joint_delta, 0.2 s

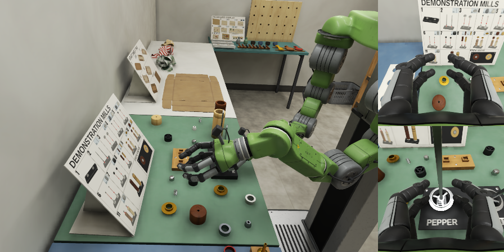R joints -49 -16 37 95 -16 -88 161, 517 54 859, 85 -1 -53, -1 -100 -1, 42, tips 18 -29 147, 18 29 147, -18 31 147, -18 -31 147. L joints 15 -19 73 73 42 -77 94, 663 276 1013, 90 -8 -44, -8 -100 0, 24, tips 18 20 147, 18 -20 147, -18 -20 147, -18 20 146. Torso joints 613. Base. Camera 686 823 1480, -4 -85 -52, -100 2 5

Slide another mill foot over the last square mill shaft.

R501498492495493514504500t500500500i500500500m500469489r500531490 L500500500500500500500501t500500500i500500500m500500500r500500500
